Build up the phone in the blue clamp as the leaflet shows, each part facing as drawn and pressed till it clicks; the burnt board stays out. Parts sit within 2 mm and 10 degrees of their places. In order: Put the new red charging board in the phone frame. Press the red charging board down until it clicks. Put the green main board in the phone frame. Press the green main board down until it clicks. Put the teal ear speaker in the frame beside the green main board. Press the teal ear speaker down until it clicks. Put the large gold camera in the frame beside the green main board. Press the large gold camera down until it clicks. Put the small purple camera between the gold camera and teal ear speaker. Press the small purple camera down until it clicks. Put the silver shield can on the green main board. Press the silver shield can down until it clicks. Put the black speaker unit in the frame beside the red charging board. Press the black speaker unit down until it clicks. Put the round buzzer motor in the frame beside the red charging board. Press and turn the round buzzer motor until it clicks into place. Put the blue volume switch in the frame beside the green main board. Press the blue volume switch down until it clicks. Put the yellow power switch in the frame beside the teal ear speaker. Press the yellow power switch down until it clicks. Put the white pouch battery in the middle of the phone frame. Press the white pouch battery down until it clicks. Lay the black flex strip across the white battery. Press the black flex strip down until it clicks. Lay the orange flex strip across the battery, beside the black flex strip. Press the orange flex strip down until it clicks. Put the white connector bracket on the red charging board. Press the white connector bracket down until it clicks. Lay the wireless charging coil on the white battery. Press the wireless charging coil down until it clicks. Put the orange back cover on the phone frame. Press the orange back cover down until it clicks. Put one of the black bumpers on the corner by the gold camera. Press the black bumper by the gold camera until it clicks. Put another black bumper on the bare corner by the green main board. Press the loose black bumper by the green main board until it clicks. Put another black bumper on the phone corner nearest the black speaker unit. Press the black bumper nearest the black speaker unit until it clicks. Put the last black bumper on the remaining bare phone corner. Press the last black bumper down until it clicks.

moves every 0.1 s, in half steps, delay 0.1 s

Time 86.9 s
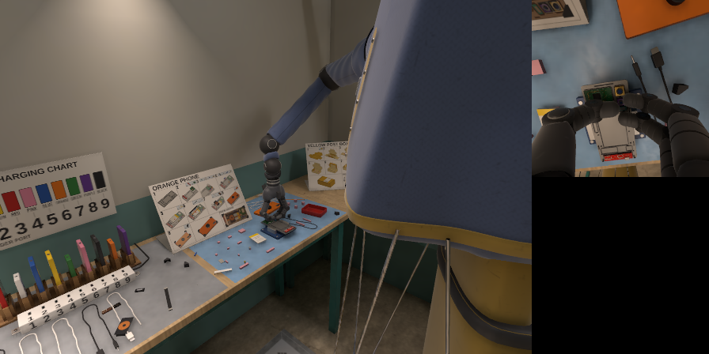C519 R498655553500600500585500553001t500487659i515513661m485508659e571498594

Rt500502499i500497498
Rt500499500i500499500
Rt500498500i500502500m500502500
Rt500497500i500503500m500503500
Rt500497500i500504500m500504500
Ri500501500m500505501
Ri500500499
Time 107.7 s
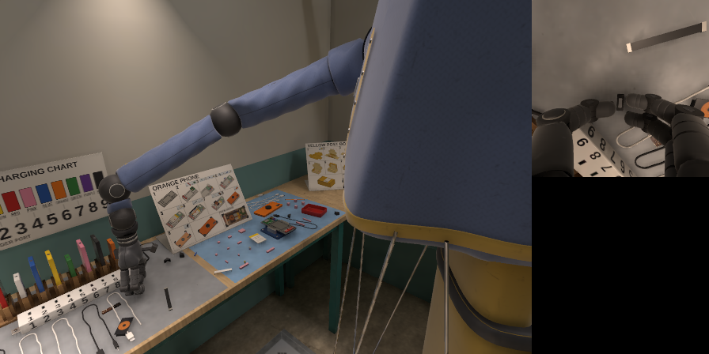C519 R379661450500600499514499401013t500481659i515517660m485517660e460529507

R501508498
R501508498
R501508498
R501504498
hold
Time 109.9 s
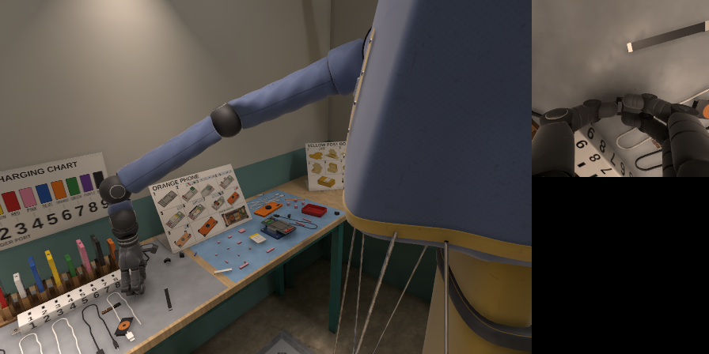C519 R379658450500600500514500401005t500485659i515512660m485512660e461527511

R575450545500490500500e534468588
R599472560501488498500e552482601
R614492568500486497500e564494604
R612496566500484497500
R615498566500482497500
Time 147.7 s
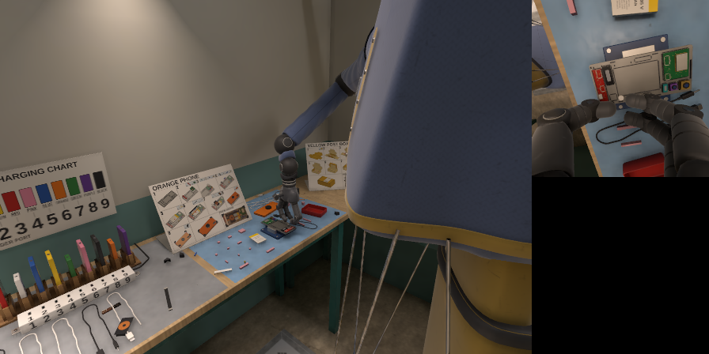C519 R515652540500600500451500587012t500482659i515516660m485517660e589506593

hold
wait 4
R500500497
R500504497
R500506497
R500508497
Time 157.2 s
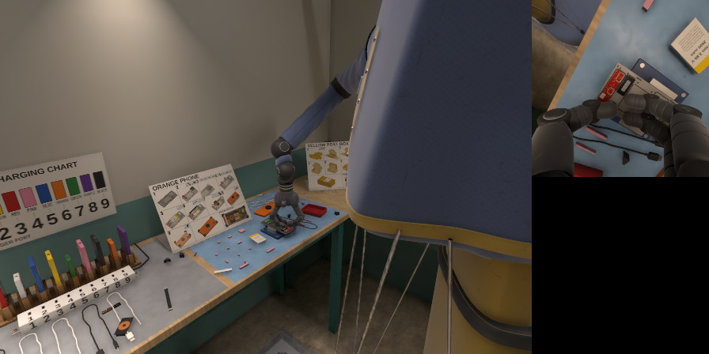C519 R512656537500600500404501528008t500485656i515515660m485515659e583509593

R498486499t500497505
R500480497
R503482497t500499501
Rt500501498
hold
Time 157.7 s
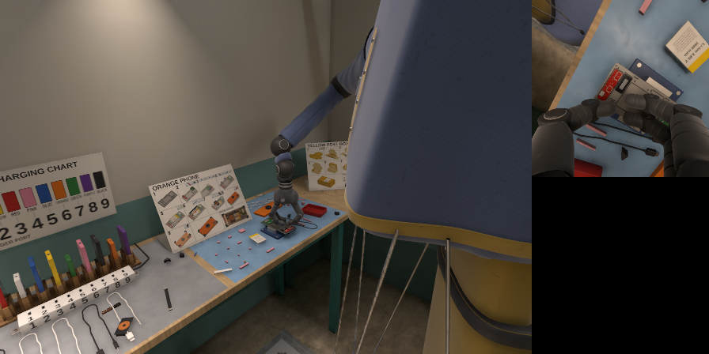C519 R511653538500600500404500528011t500482661i515515660m485515660e585507593

hold
hold
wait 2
R488488492t500499500i500501500m500501500
R471478485
R443478474500498500500e446506498
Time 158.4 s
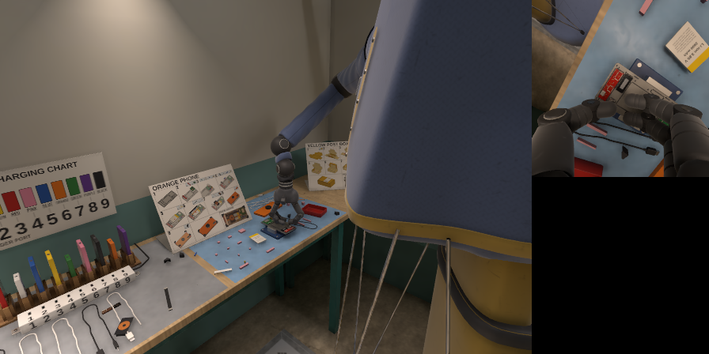C519 R510652537500600500404500528010t500483659i515515660m485515660e582508593

R418486466500496500500
R395492459501494498500
R383494451501494498500
R376492450502494501500e376526474
R379492450502492501500
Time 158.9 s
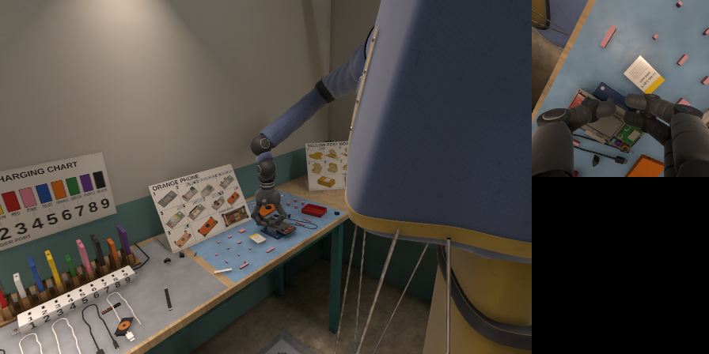C519 R485649528500600500403500524011t500482659i515516660m485516660e556514589

R376492450500490500500
R379492450500492500500
R376492450502492501500e386518454
R376494450502492501500e388514449
R378494448502492501500e389510445
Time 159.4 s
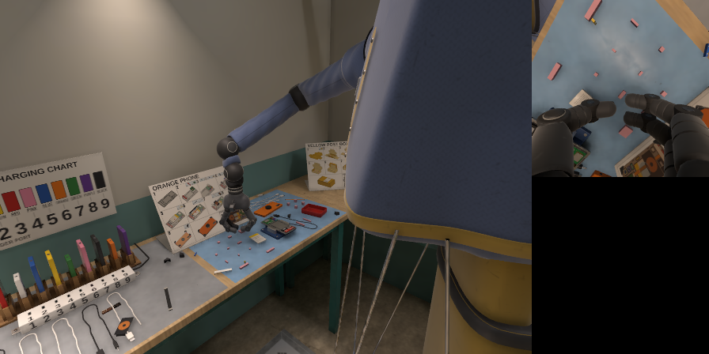C519 R453648515500600500401500516011t500482659i515516660m485516660e525519578

R378492448502492501500e397512442
R379494450502492501500e399512436
R385500452502494501500e405512433
R405520459500494503500e422514440
R432538472500496503500e446524450
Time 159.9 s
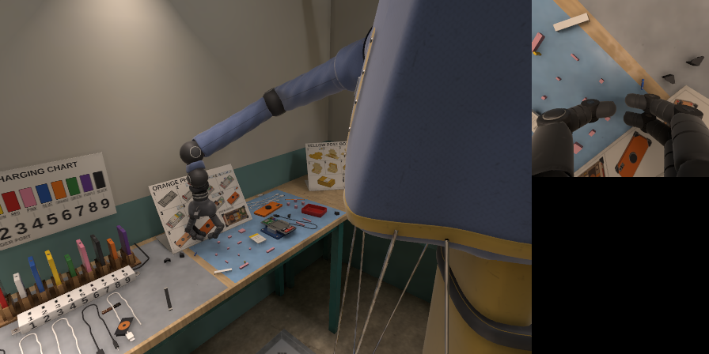C519 R421649503501600500400501510011t500482659i515516660m485516660e499521561

R468544485
R491536495
R503520500
R504506498
hold
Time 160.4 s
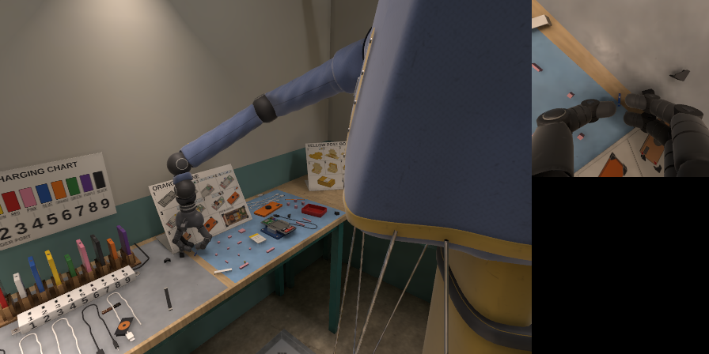C519 R415658500500600500400500509011t500482659i515516660m485516660e495526557

hold
hold
hold
hold
hold
hold
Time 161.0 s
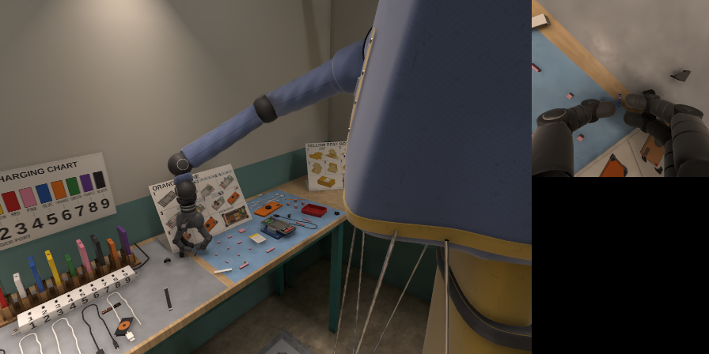C519 R415658500500600500400500509011t500482659i515516660m485516660e496526557

R503502497
R503506497
R503510497
R501508498
R501508498
R501508498
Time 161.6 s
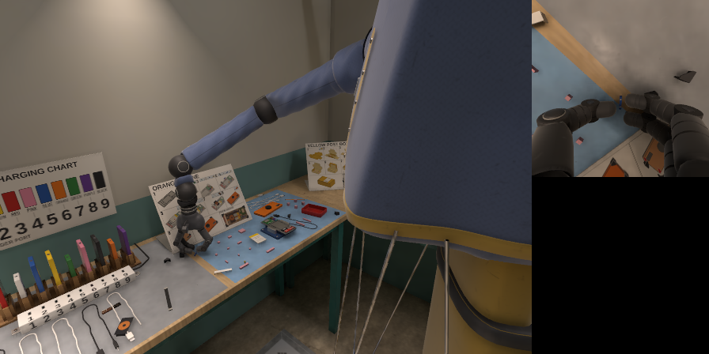C519 R415660500500600500400500509011t500482659i515516660m485516660e496527556

R501510498
R501510498
R501496498
hold
hold
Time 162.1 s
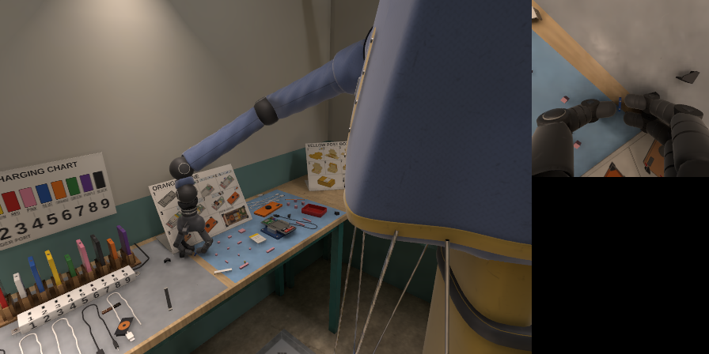C519 R415661500499600500400499509011t500482659i515516660m485516660e496528556

hold
hold
hold
R503490497t500497500i500504501m500503500
R503484497t500493500i500509501m500507500
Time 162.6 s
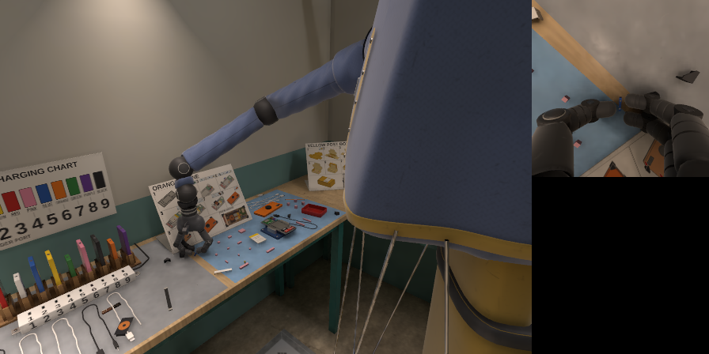C519 R415661500500600500400500509011t500482659i515516660m485516660e496528556

R501478498i500508500m500507500
R501480498500498500500i500504500
R500486497500486500500
R500492497501474498500
R500496497501458498500
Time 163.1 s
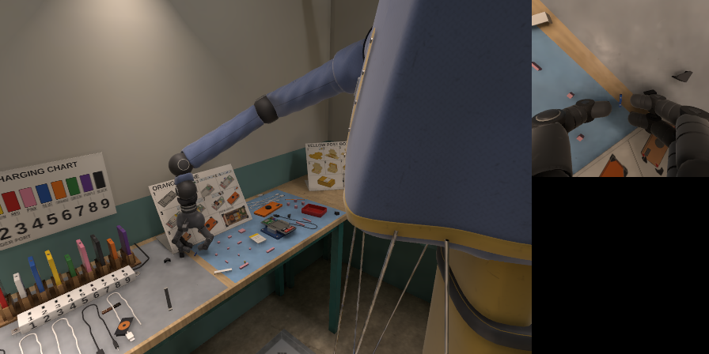C519 R415658500500600500400500502025t500476659i515524660m485523660e496526557

R500498497500446500500e487482497
R498498499500436500500
R497496497500430500500
R498496499500426500500
R498496499500426500500e484476494
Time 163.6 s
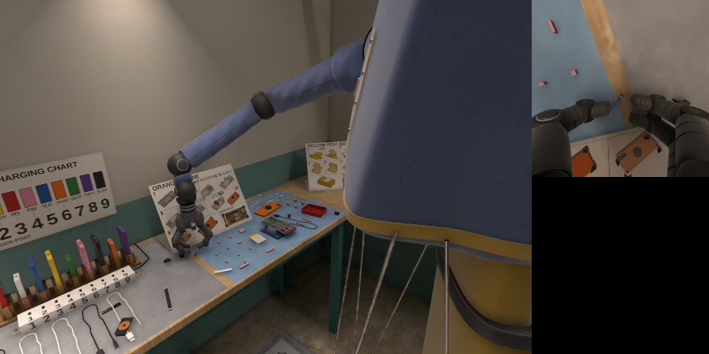C519 R414658500500600500413500450025t500475659i515523660m485523660e492521556

R497496500500426500500
R497496497500428500500
R500496497500432500500
R500496497500438500500e485480492
R500498497500452500500
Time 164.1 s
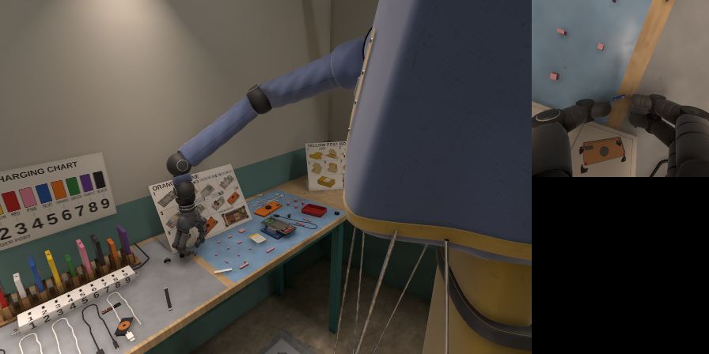C519 R414658500500600500461500408025t500475659i515523660m485523660e489514555

R498496499500466500500
R501498498500482500500
hold
hold
hold
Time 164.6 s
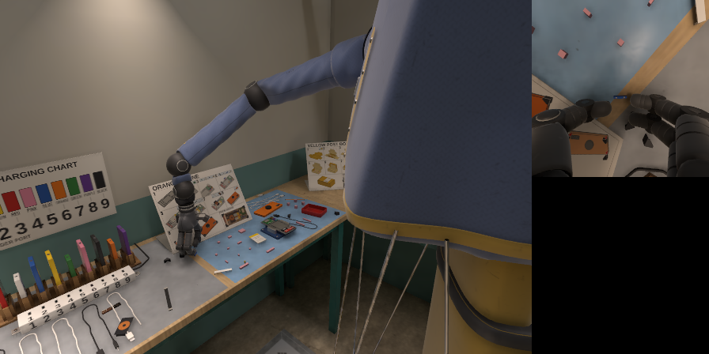C519 R413658500500600499481499402025t500475659i515523660m485523660e488513554

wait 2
R501498498
R501504498
R501508498
R500510497
R500508497
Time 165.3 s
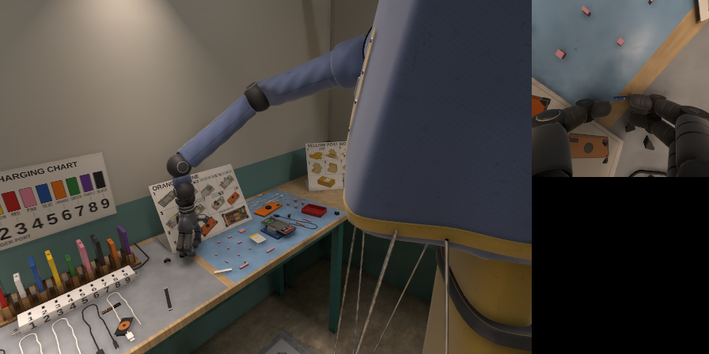C519 R413660500500600499481499402025t500475659i515523660m485523660e488514554

R501508498
R501508498
R501510498
R501508498
hold
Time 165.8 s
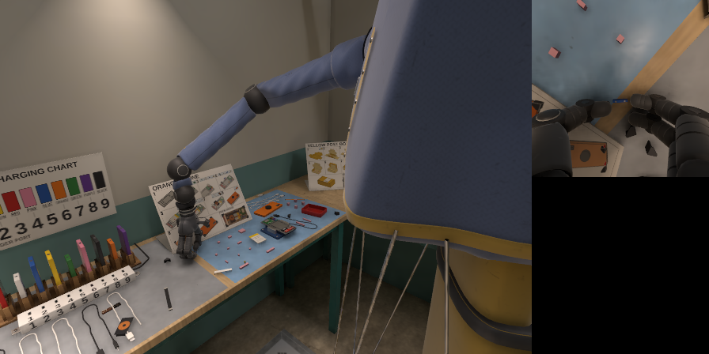C519 R413663501500600499481499402025t500475659i515523660m485523660e487516553

hold
hold
R501498498
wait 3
Rt500507500i500495500m500495500
hold
Ri500494500m500495500
Rt500500499i500498500m500499500
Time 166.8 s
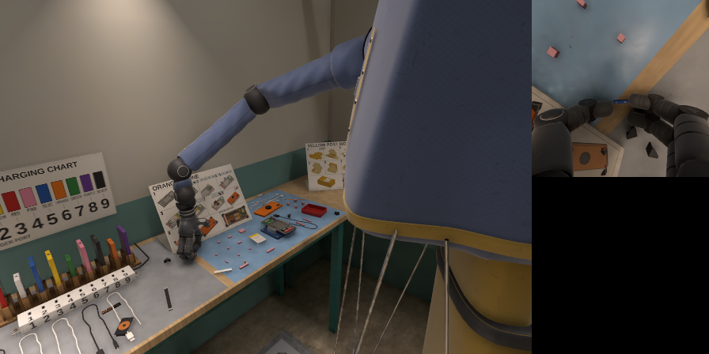C519 R413663501500600499481499402016t500481659i515520661m485519660e487516553

Ri500498498m500500499
hold
Rt500502499i500498499m500499500
hold
hold
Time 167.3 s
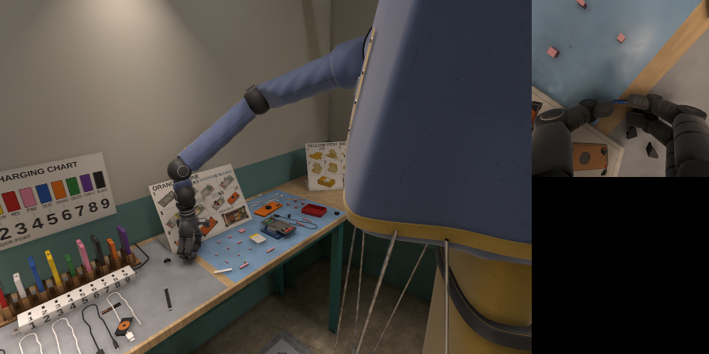C519 R413663501500600499481499402016t500480658i515519660m485518659e487516553

R503480497e494486500
R504460498502498501500e501476508
R516440506502494501500e514466523
R538436515500488500500e529462536
R568448528500480500500e546458551
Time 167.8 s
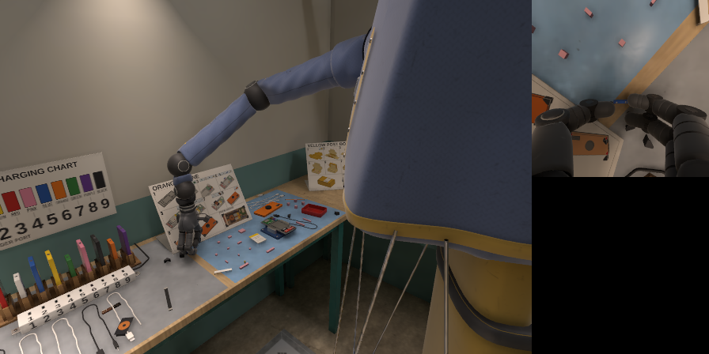C519 R415655502499600500484500401016t500481658i515520660m485518660e491509558

R595468538500472497500
R608486544500468497500
R609492545501464498500
R611494547500464500500
R609494545498464499500e584480553
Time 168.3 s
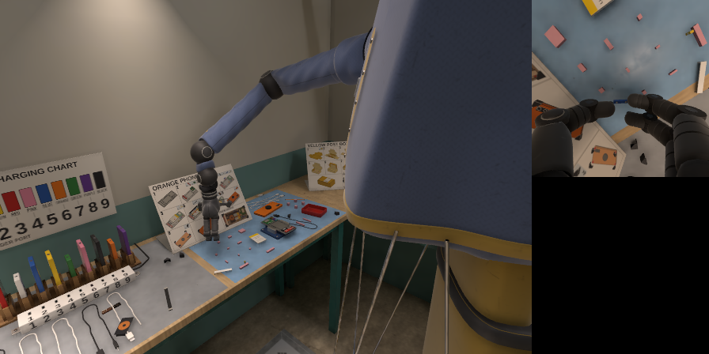C519 R440649512499600501511501401016t500481658i515520660m485518660e510501574

R609494545500464497500e584476550
R611494547501462498500
R609494545501464498500
R608492544501464498500
R612494545500466497500e620502542
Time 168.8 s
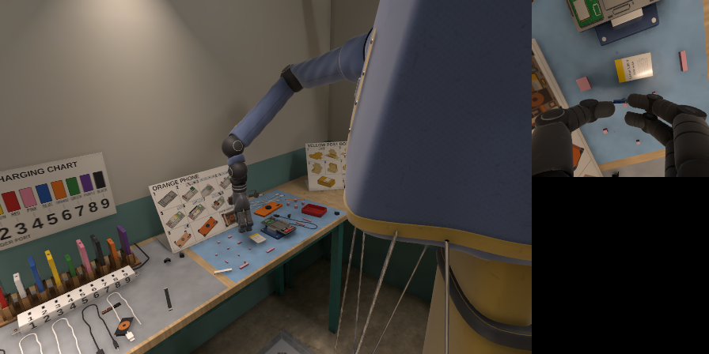C519 R468648525500600501543501410016t500481658i515520660m485518660e534496586

R609496545498470499500e626506536
R596502539500476500500e609504527
R579510532501482498500
R548518518
R520522507
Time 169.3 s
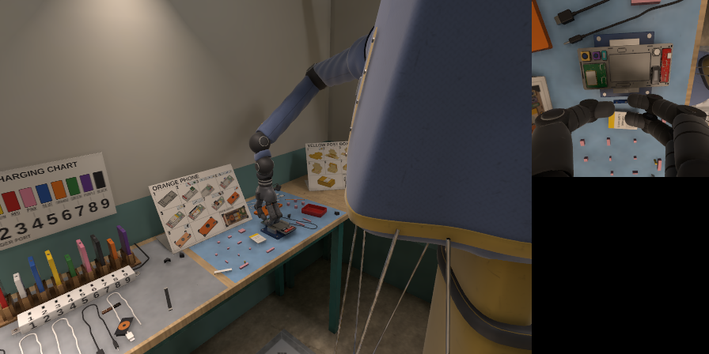C519 R493649536500600500562500422016t500481658i515520660m485518660e558498592

R506516500
hold
hold
hold
hold
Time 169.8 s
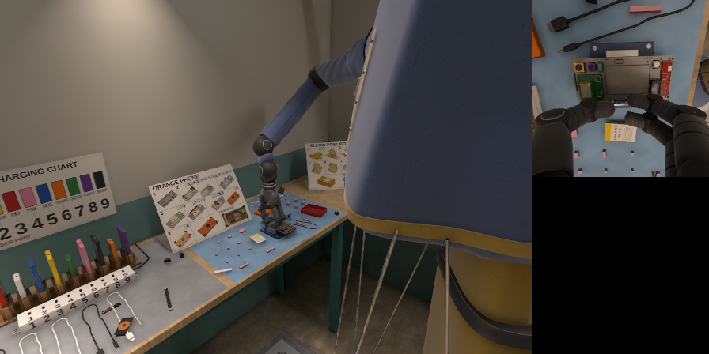C519 R494652536501600500562500422016t500481658i515520660m485518660e558499592

R500496497
hold
hold
hold
R500506500
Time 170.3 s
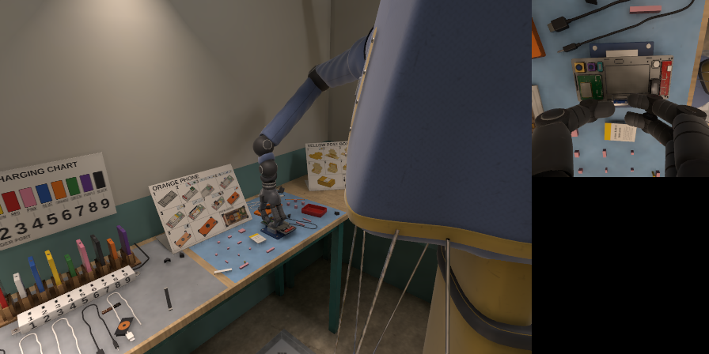C519 R494652536501600500562500422016t500481658i515520660m485518660e558499592

R497514500
R498512499
hold
Rt500501500i500497498
hold
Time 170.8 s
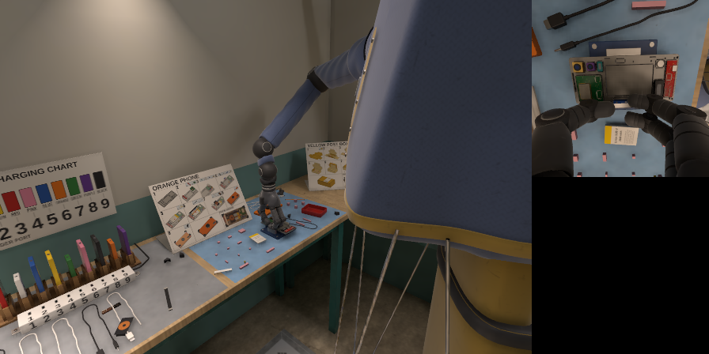C519 R493654536501600500562500422016t500481658i515519660m485518660e557500592

hold
R501498498
R501500498
R500502497
R500502497
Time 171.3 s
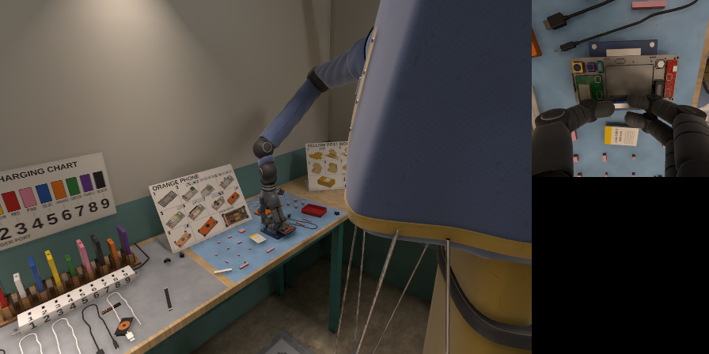C519 R493655536501600500562500422015t500481659i515519659m485518660e557500592

Rt500502499i500498500
hold
Rt500499500i500501501
Rt500501500i500500501m500499500
Ri500499500
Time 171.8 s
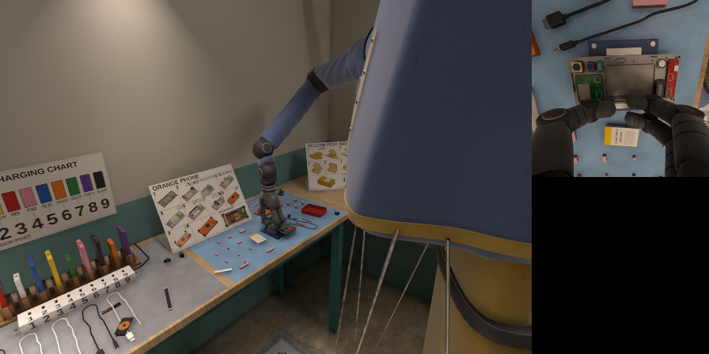C519 R493655536501600500562500422013t500482658i515517660m485517660e557500592

Ri500499500m500499500
Rt500495500i500504500m500504500
hold
hold
hold
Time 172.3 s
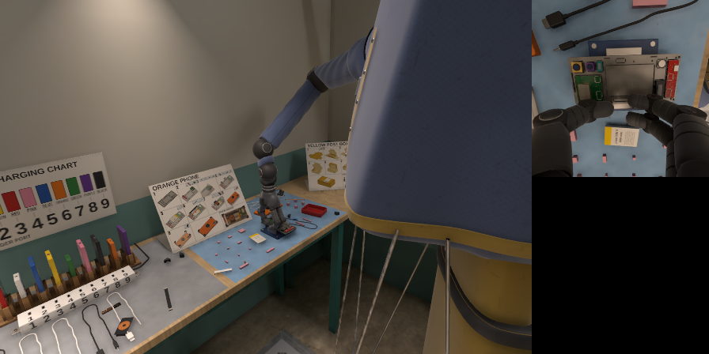C519 R493655536501600500562500422021t500478658i515521660m485521660e557500592

Ri500501500
R501494498
R501490498
R500484497
R500482497
hold
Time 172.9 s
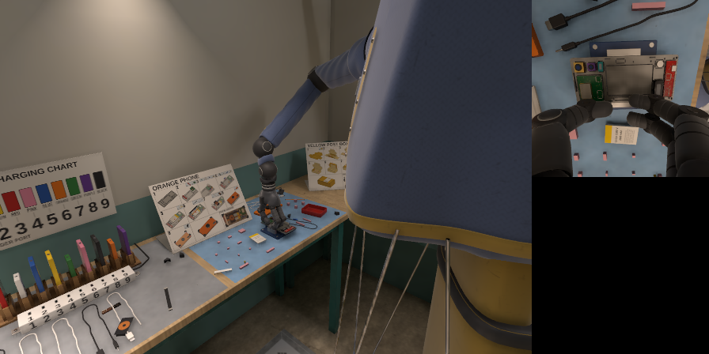C519 R493653537501600501562500422021t500477658i515521660m485521660e558499592

hold
hold
R501492498
R503488497
R501486496
R501488496
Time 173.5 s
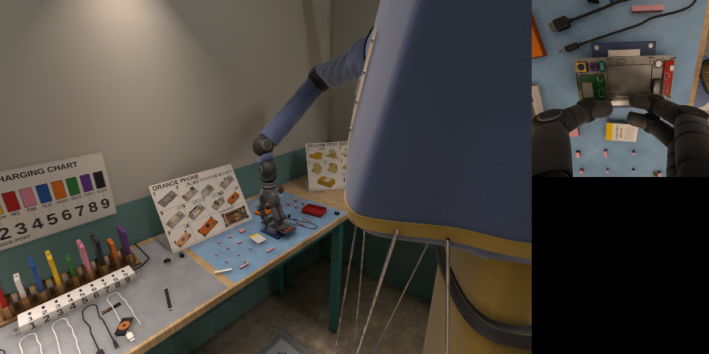C519 R493652537501600500562500422021t500477658i515521660m485521660e559499592

R501490498
hold
hold
hold
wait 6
R501494498t500492500i500508500m500509500
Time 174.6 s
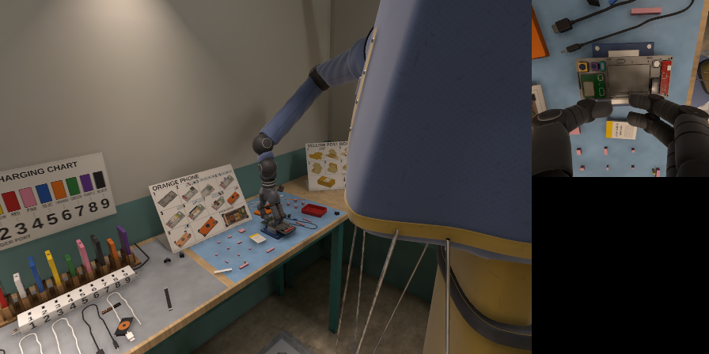C519 R493650537501600501562500422021t500477658i515521660m485521660e559498592

R504490501500502500500t500485503i500517505m500517505
R508488509502512501500t500483512i500524518m500524518
R512488516500524503500t500481517i500519516m500519516
R517490523500540503500m500510510
R519492527500554503500i500503503m500503503
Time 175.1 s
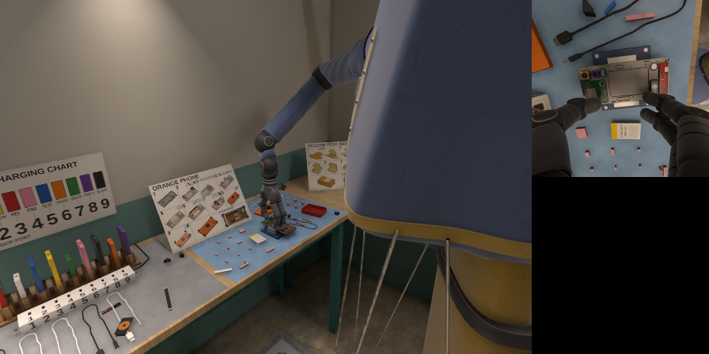C519 R495648540500600501548501412072t500453674i515547677m485547677e565497594

R517494529500564506500m500501501e549496505
R517494529500568506500e549494505
R520494528498570506500t500499500e551496502
R520496528498572506500e553496504
R520496528498570506500
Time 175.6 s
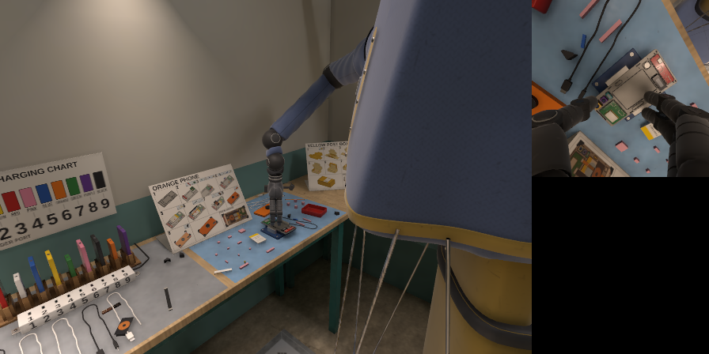C519 R500648548496600501489500401076t500450677i515548678m485548678e577496595

R520496528498572506500
R520494528496572507500
R520494528496570507500
R520494528496570507500
R519496527493570508500
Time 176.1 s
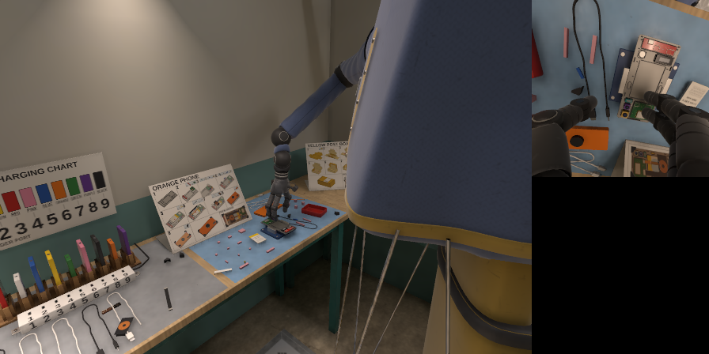C519 R505647556491600502431495428076t500450677i515548678m485548678e591496594

R519496530493570508500e542490497
R520496528493572508500e540488497
R519498527492570509500
R520500528492570509500
R520502528491566508500
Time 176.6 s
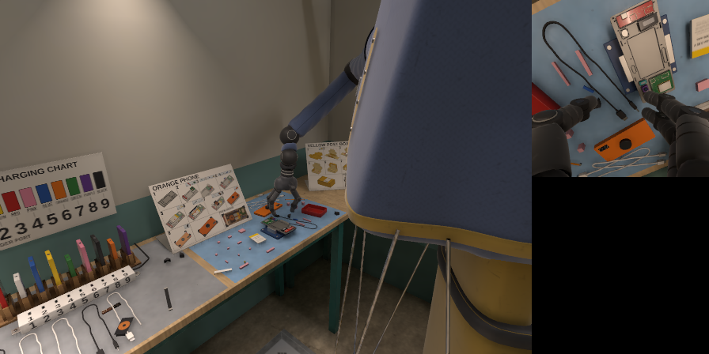C519 R509648565486599503402487485076t500450677i515548678m485548678e602494594

R519506524492558506500
R514514518495546506500
R508516509496534505500
R503514503497516503500
R501508498499506502500
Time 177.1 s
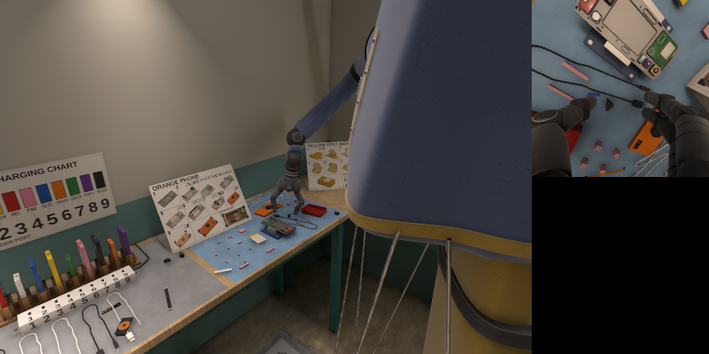C519 R512651569483598503404483522076t500450677i515548678m485548678e605494593

hold
hold
hold
R500498497
hold
hold
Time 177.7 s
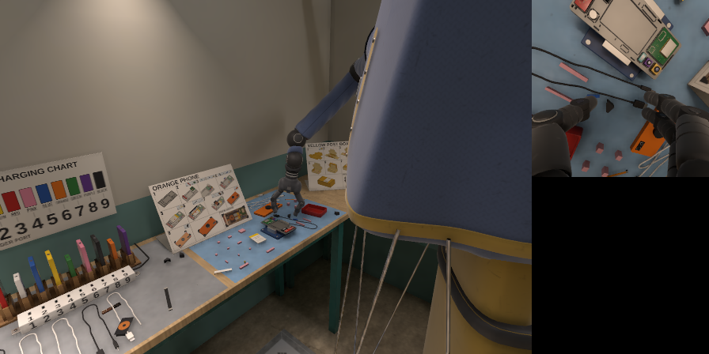C519 R512652569483598503404483522076t500450677i515548678m485548678e605494593

hold
hold
R503498497
R503504497
R500508497
R500508497
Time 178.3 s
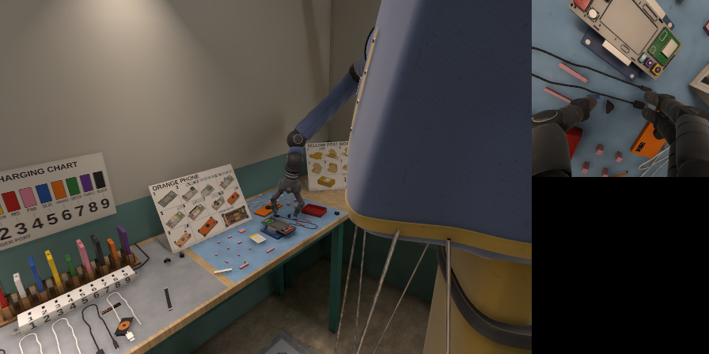C519 R512653569483598503404483522076t500450677i515548678m485548678e604495593

R500508497
R501508496
R500508497
R500506497
R501496498
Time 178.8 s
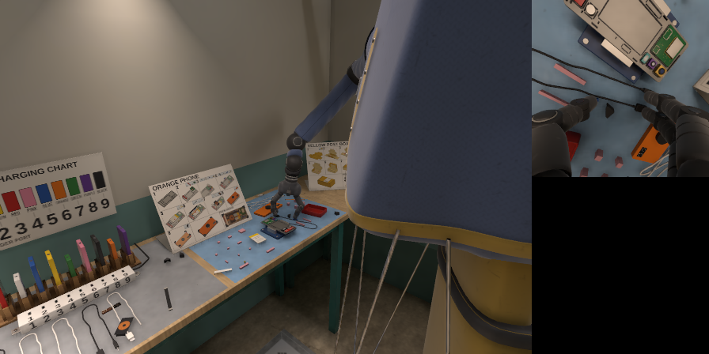C519 R512656568483599503404483522076t500450676i515548678m485548678e602496593

hold
hold
hold
hold
hold
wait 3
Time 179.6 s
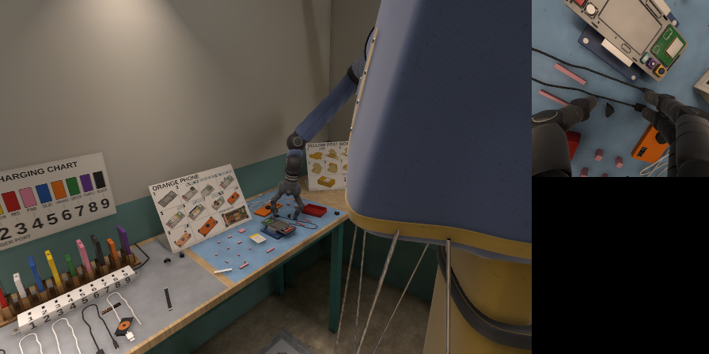C519 R512656568483598503404483522076t500450677i515548678m485548678e603495593

hold
R501498496
R501500496
hold
R500500497
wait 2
R501500498
R503498500
hold
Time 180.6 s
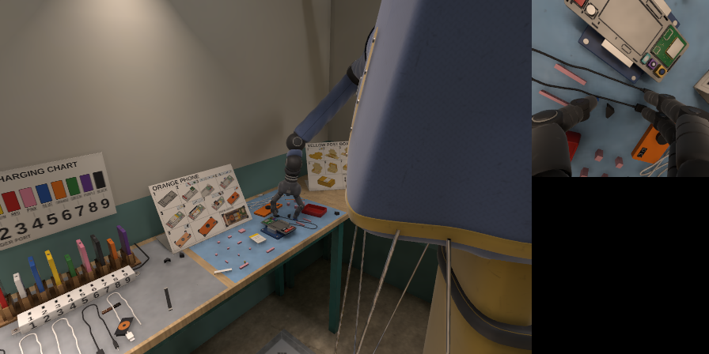C519 R512656568483599503404483522076t500450677i515548678m485548678e602496593

R504500501
hold
R503498503
hold
hold
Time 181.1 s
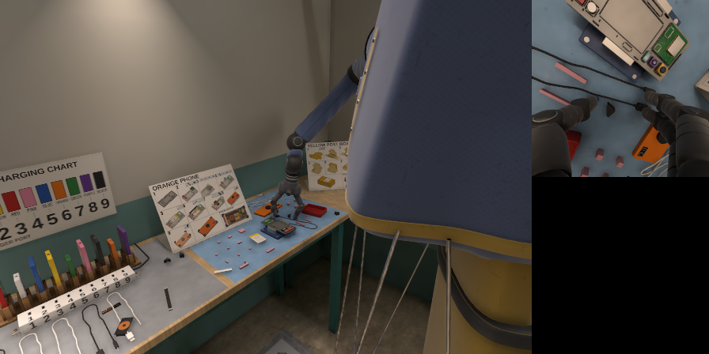C519 R512656569483599503404483522075t500450677i515548678m485548678e603495593

Rt500499500
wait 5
R503498500
R504498501
R506498502
R505498504
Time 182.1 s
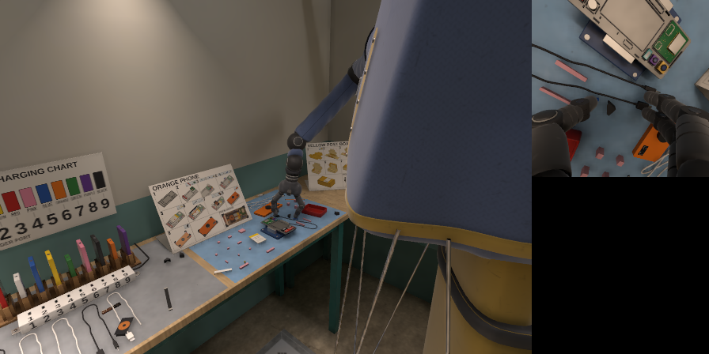C519 R513656570483599503404483522075t500450676i515548678m485548678e604495593

R505500504
R503500503t500499501
R504498501t500498501
R504498501
R504500501
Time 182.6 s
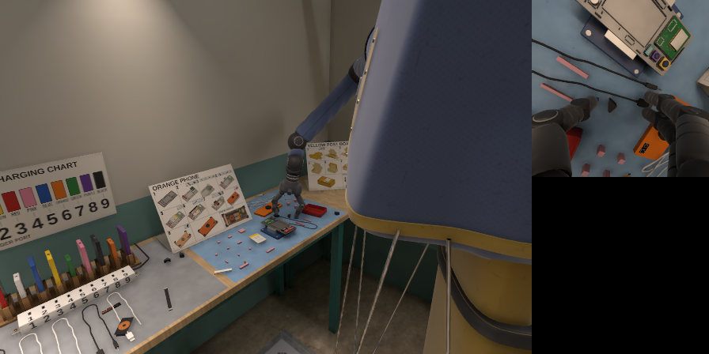C519 R514656571483599503404483522076t500450677i515548678m485548678e604495593

hold
R501500498
hold
Rt500499500
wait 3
R502500501t500499500
R503500505
R503500508
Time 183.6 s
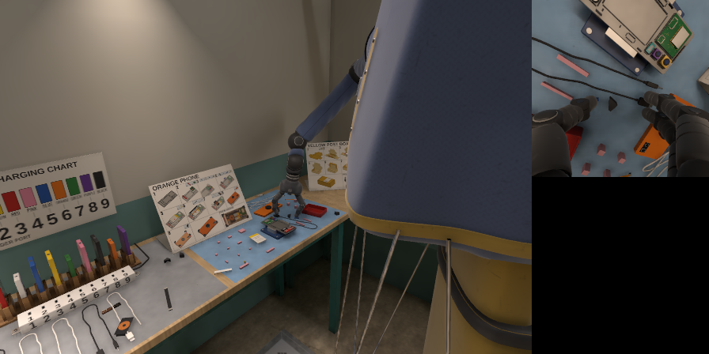C519 R514656572484599503404483522076t500450677i515548678m485548678e605495593

R503498508
R503498508t500499500
R503498508
R503498508
R503498508
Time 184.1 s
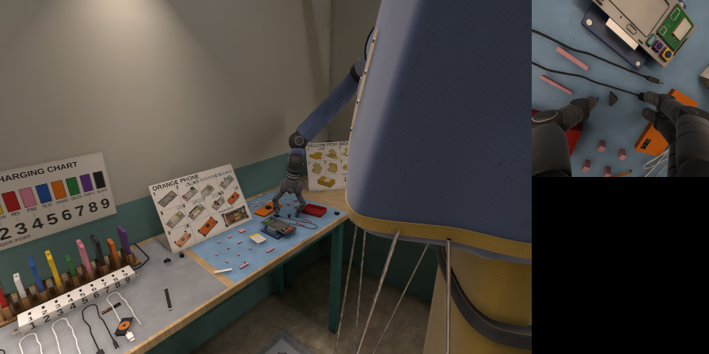C519 R515656575483599503404483522076t500450677i515548678m485548678e606494593

R503498508
R502498507
R500494503
R501488498
R501480496
